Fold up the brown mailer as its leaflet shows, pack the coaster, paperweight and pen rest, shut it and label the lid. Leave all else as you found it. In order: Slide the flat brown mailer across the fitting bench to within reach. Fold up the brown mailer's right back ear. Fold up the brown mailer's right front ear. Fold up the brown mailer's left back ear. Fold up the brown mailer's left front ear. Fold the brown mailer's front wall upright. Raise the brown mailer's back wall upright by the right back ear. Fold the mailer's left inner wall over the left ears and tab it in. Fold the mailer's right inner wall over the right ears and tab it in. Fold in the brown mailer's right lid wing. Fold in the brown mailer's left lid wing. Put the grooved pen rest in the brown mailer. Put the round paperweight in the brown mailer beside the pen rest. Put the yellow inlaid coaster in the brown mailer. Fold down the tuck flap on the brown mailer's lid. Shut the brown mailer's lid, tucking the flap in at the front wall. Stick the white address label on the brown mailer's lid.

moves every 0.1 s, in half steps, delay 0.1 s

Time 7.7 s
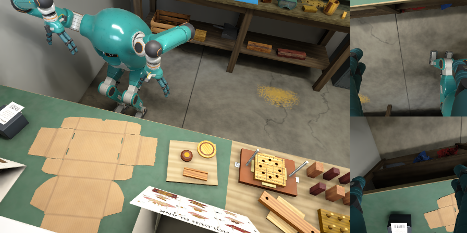C553 R372682492500600500593500462126t500425646i512574647m488574647e318653537 L488705448499600500407499538126t500575645i512426647m488426647e525663511

hold
R500496500 L500496500
R502488501e498506487 L500488500e504496498
R501478503e500504481 L502478501e508490495
R499470502e500494484 L502470501e506480497
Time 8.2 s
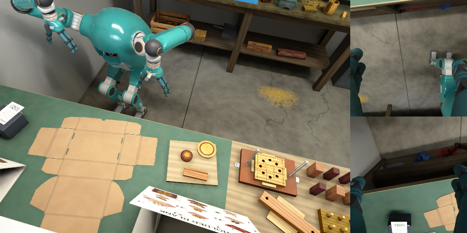C553 R372680493500600500593500462126t500425646i512574647m488574647e318653536 L488702448499600500407499538126t500575645i512426647m488426647e526663511

R500462500499500502500e504484489 L499462502e505472496
R500452500e508468495 L499452502e502466497
R502446501500500500500e510458503 L500446500e498460499
R500452500e508456507 L500452500497500501500e497458501
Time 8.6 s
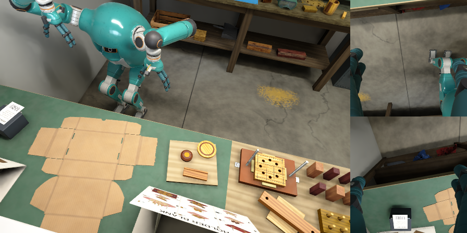C553 R372670493500600499593500462126t500425646i512574647m488574647e319649533 L488693449499600500407499538126t500575645i512426647m488426647e526657510

R500460500e505460508 L500460500e499460502
R500462500e505460508 L500460500500500500500e497460501
R500460500e505458508 L500458500e495458501
R500460500e503460506 L500460500e496458502
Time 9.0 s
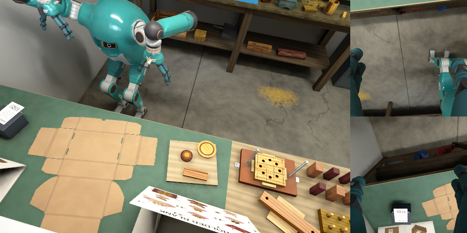C553 R372661493500600499593500462126t500425646i512574647m488574647e321640535 L488683449499600500407499537126t500575645i512426647m488426647e526648510

R500460500e504460505 L500460500e498456503
R500456500e505458508 L498458499e497454505
R500456500e507456509 L498456499e494452506
R500460500e505460508 L500460500e496454507
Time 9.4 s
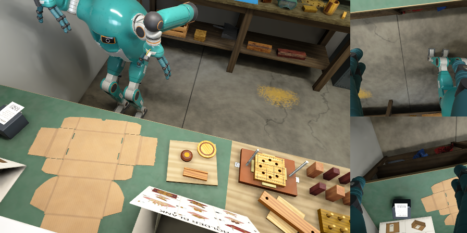C553 R372651493500600499593500462126t500425646i512574647m488574647e322630536 L488674449499600500407499537126t500575645i512426647m488426647e525638511

R502462501e502462504 L500462500e498454508
R502456501497500501500e505458508 L500456500e496448507
R499456502e505456508 L500456500e495446509
R499456502e507456509 L499456502e494446510
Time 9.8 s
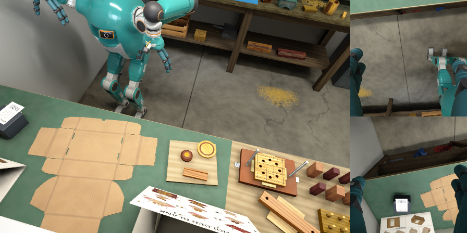C553 R372642493499600498593500462126t500425646i512574647m488574647e323621538 L488664449499600500407499537126t500575645i512426647m488426647e524627512

R500460500e507458509 L499460502499500502500e496446511
R500460500e507458509 L500460500e494444510
R500460500e508458507 L500460500e489442510
R500462500e509460508 L498462499e488442509
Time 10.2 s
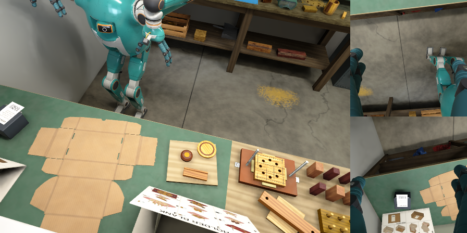C553 R372632493499600498593500462126t500425646i512574647m488574647e325611540 L488655449498600499407499537126t500575645i512426647m488426647e522614515

R498468499e508466507 L498468499e488444509
R499474497e507468509 L498474499501500498500e486444508
R498486496503500499500e505476508 L499486497e486456504
R499498495 L498498496e490476501
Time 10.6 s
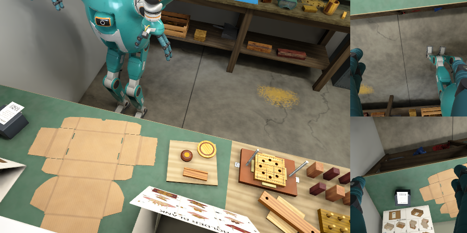C553 R372625493500600498593500462126t500425646i512574647m488574647e326603541 L488648449499600500407499537126t500575645i512426647m488426647e519602516

R499508495 L499506497502500501500e497498498
R501500498500500500500
hold
hold
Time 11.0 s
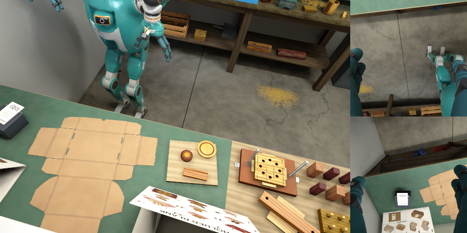C553 R372627492500600500593500462126t500425646i512574647m488574647e327603541 L488649448499600501407499537126t500575645i512426647m488426647e518599516

hold
B501502501
B502506503
L501500498 B505511506
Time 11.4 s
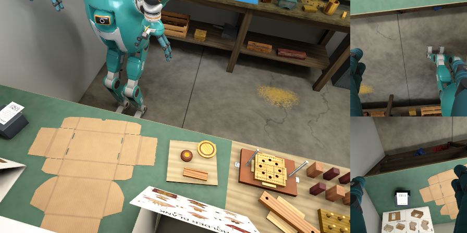C553 R372626492500600500593500462126t500425646i512574647m488574647e327602541 L488649448499600500407499537126t500575645i512426647m488426647e518599516

B507516510
B509521512
R501500498 B510526514
B512529516
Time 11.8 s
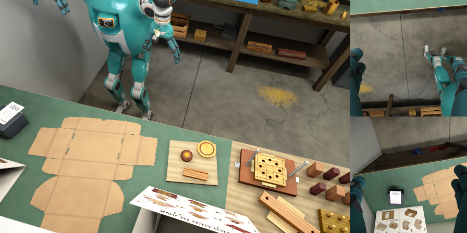C553 R381626484500600500594500465126t500425646i512574647m488574647e333602534 L499649444499600500406499534126t500575645i512426647m488426647e525599514

B513532518
B514534520
B514535520
B515536520
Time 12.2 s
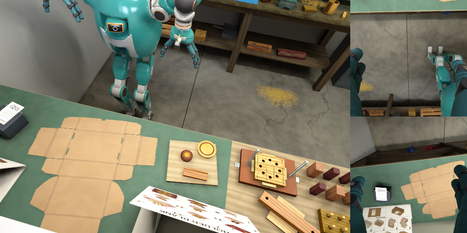C553 R399626471500600500596500471126t500425646i512574647m488574647e347602518 L518649438499600500404499529126t500575645i512426647m488426647e540599509

B515536520
B514535520
B513533519
B512530518
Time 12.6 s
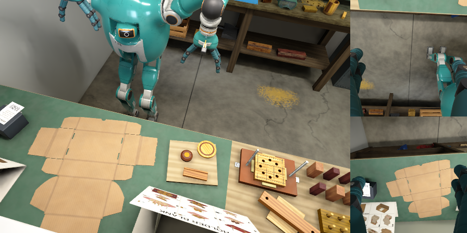C553 R419626458500600500597500477126t500425646i512574647m488574647e364602502 L540649432499600500403499523126t500575645i512426647m488426647e557599505

B511527516
B510523513
B508519510
B506514508
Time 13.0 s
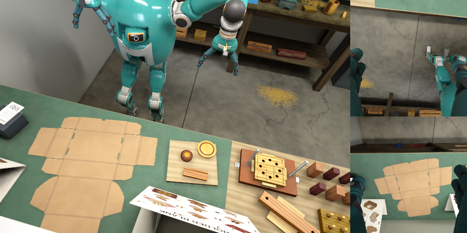C553 R434626449500600500598500481126t500425646i512574647m488574647e378602490 L556649429499600500402499518126t500575645i512426647m488426647e571599502

B504509505
hold
hold
hold
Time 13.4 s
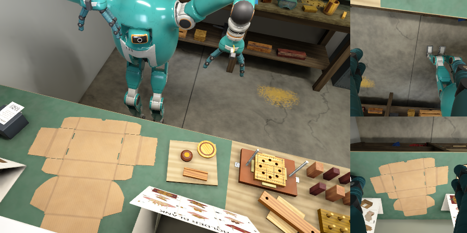C553 R438626447500600500598500482126t500425646i512574647m488574647e383602486 L561649428499600500401499517126t500575645i512426647m488426647e575599501

hold
hold
hold
hold
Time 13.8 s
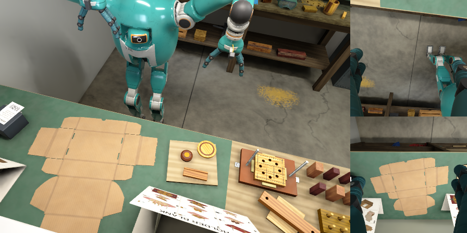C553 R438626447500600500598500482126t500425646i512574647m488574647e383602486 L560649428499600500401499517126t500575645i512426647m488426647e575599501

L498500499499496502500
L498504496497492505500
L497506494496490507500
L495506492495486509500
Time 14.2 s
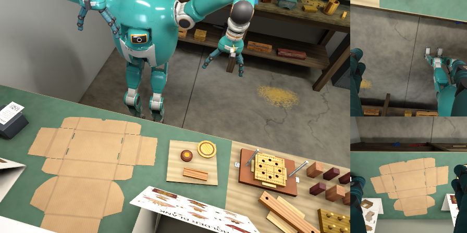C553 R437626447500600500598500482126t500425646i512574647m488574647e383602486 L560649428496600499401497513126t500575645i512426647m488426647e576599501

L493508491494482510500
L490510489494478515500
L489510487494474518500
L489510484493472519500
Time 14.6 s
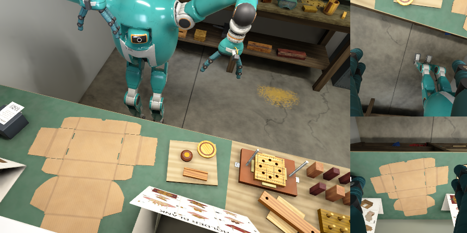C553 R437626447500600500598500482126t500425646i512574647m488574647e383602486 L558651425488599493401487499126t500575645i512426647m488426647e578601502

L484510484493468524500
L481510482494464526500
L480510479494460529500
L476508477497458533500
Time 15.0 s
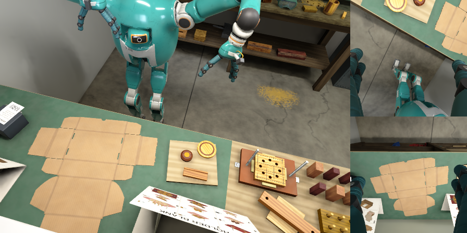C553 R437626447500600500598500482126t500425646i512574647m488574647e383602486 L554653421473595483408469474126t500575645i512426647m488426647e583605504

L475508476501456538500
L473504475503454541500
L469502475506452545500
L467500474508450549500
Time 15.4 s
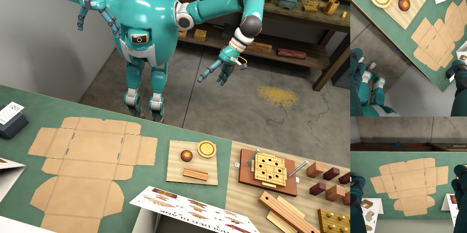C553 R437626447500600500598500482126t500425646i512574647m488574647e383602486 L548654415454584471435446446126t500575645i512426647m488426647e588612505

L466496471513450552500
L464492470518452557500
L462492470523452560500
L462488470527454565500
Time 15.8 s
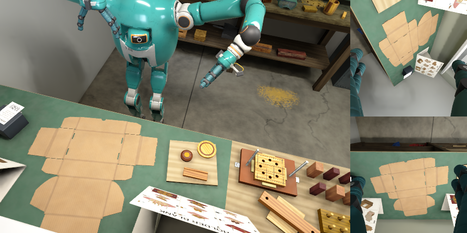C553 R437626447500600500598500482126t500425646i512574647m488574647e383602486 L539653408436565459486437423126t500575645i512426647m488426647e593620505

L463484471529456568500e520556493
L463482471535458571500e522568487
L462480470540460574500e514556488
L461478472543464576500e509552484
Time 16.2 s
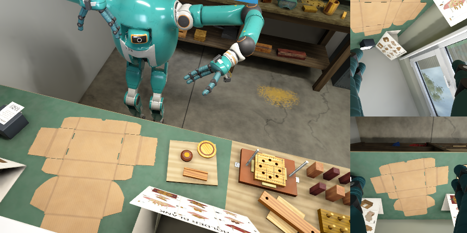C553 R438626447500600500598500482126t500425646i512574647m488574647e383603486 L531649402424538448541466415126t500575645i512426647m488426647e597631504

L464482474547470579500e507558483
L464480474550474581500e502554478
L464482474553478580500e500552477
L465482477554482581500e495552476
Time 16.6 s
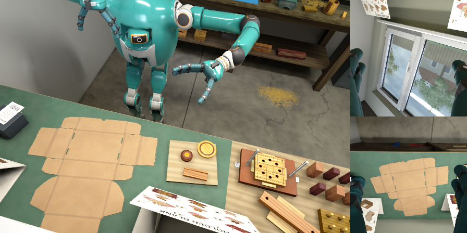C553 R437626447500600500598500482126t500425646i512574647m488574647e383602486 L522644395422512439562529427126t500575645i512426647m488426647e599642500

L466482480555488584500e492554474
L464486483556492582500e488554472
L462496482557494580500e485554470
L461492484557498580500
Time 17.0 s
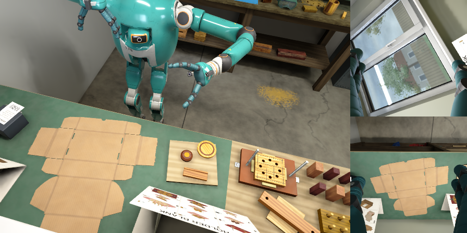C553 R437626447500600500598500482126t500425646i512574647m488574647e383602486 L514641391428491432530585457126t500575645i512426647m488426647e597654494

L459494487558502578500
L458502489558504578500e475544467
L455504490557504577500e472544465
L451504489559504577500
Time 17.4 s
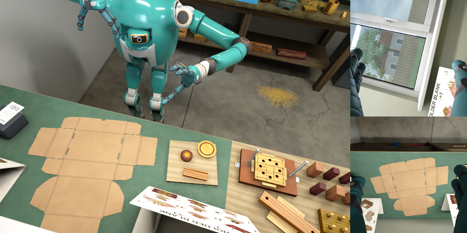C553 R437626447500600500598500482126t500425646i512574647m488574647e383602486 L505640388437480425472596499126t500575645i512426647m488426647e592664487

L448510490560502575500e460538458
L445518491559500570500e455536457
L445528491558498560500e453532458
L448538493553494548500e452526460
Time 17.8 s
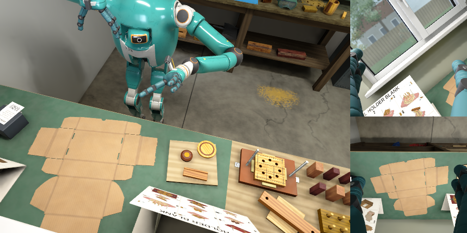C553 R437626447500600500598500482126t500425646i512574647m488574647e383602486 L493644385447483417426558535126t500575645i512426647m488426647e584672478

L449552496549492536500e451524464
L451564501545492526500e452526467
L450576506543492518500e453528473
L453592509542490511500e450534478
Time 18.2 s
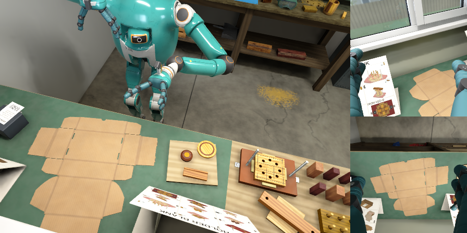C553 R437626447500600500598500482126t500425646i512574647m488574647e383602486 L482657385455502411413522545126t500575645i512426647m488426647e573678470

L454592515539490504500e449534484
L456598520537492501500e453536489
L460594525533494499500
L465584528530494497500
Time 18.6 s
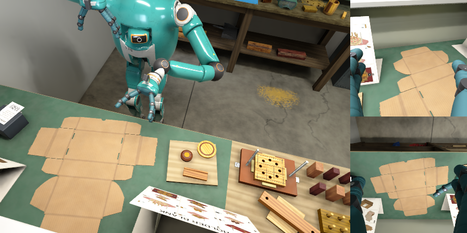C553 R437626447500600500598500482126t500425646i512574647m488574647e383602486 L472678389460526412410506543126t500575645i512426647m488426647e562686466

L468570527525496496500
L472562528521498496500
L478552526516498496500
L481540521514498496500
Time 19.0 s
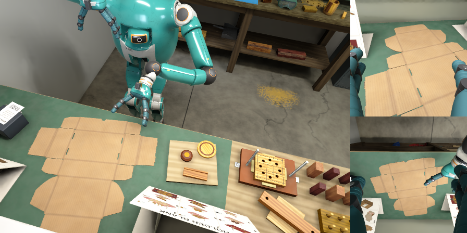C553 R437626447500600500598500482126t500425646i512574647m488574647e383602486 L465694396464543417409501541126t500575645i512426647m488426647e554693465

L485530517511498497500
L490520513508498498500
L495510509
L498502503501500498500
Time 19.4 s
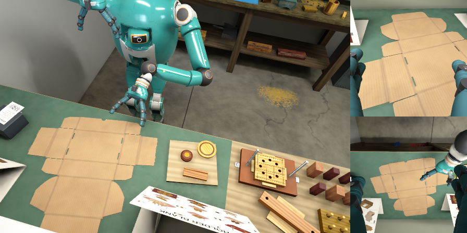C553 R437626447500600500598500482126t500425646i512574647m488574647e383602486 L462700399466550420408500539126t500575645i512426647m488426647e550696466

L500500500
hold
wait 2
R499502497500502500500
R498510492498506499500
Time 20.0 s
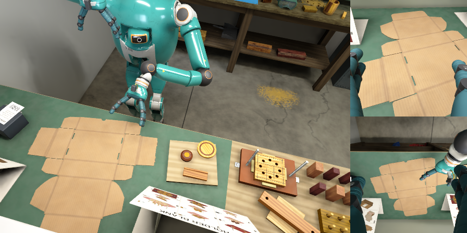C553 R437626447500600500598500482126t500425646i512574647m488574647e383602486 L462700400466550420408500539126t500575645i512426647m488426647e550696465

R498520483498514496500
R496530475496520495500e488524488
R494538466494528494500e485538482
R491548460493534491500e478544482
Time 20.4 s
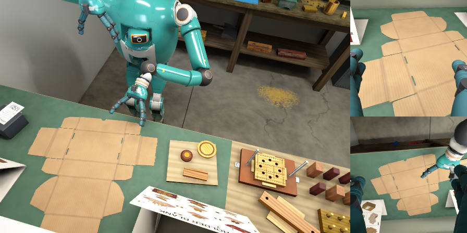C553 R437630444502600498596497473126t500425646i512574647m488574647e382605485 L462700400466550420408500539126t500575645i512426647m488426647e550696465

R490556454493540489500e475552483 Le498504499
R488562449489546487500e473558482
R486568445489552484500e469564486
R481576442490556482500e465572489
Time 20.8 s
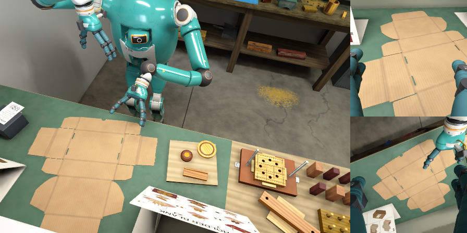C553 R435642433508599490583488446126t500425646i512574647m488574647e377616481 L462700399466550420408500539126t500575645i512426647m488426647e550696465

R477580440490562478500e464580490
R476580439487566474500e462584498
R472578444487566471500e460586504
R468582448488568470500e459590511
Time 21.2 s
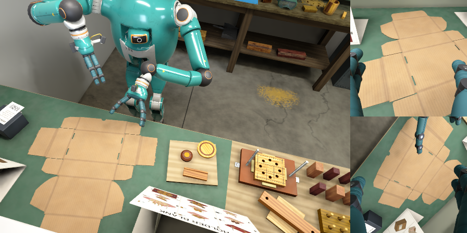C553 R431659420517596476546471416126t500425646i512574647m488574647e369634479 L462700399466550420408500539126t500575645i512426647m488426647e550696465

R462582450490570466500e460592516 L500504500
R457570454487570462500e461588526
R452570460487570462500e462590533
R448564467487568460500e463586539
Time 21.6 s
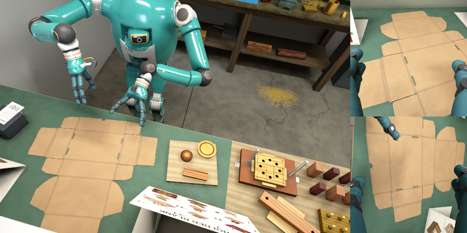C553 R423676408524587458489459409126t500425646i512574647m488574647e360654482 L462700399466550420408500539126t500575645i512426647m488426647e550696465

R445562475487564460500e465582544
R444552481487560460500e468574551
R443546490486556461500e471568553
R442540496485552463500
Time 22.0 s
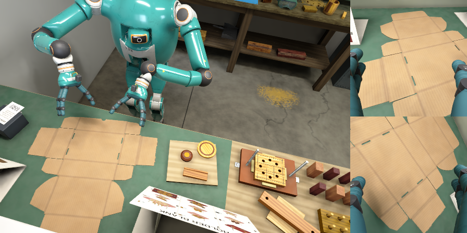C553 R411689401523575438436464432126t500425646i512574647m488574647e352671492 L462700399466550420408500539126t500575645i512426647m488426647e550696465

R444534500486546464500
R449526505487540467500
R454522508486534469500e482540550
R457520510487530474500e484530546
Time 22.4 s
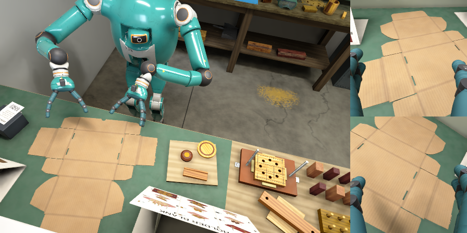C553 R398696401517562424409480463126t500425646i512574647m488574647e347684504 L462700399466550420408500539126t500575645i512426647m488426647e550696465

R463514511490526478500e488526540
R471510511491520481500e491522534
R476510509492514486500e493518528
R483504506494510490500e495510520
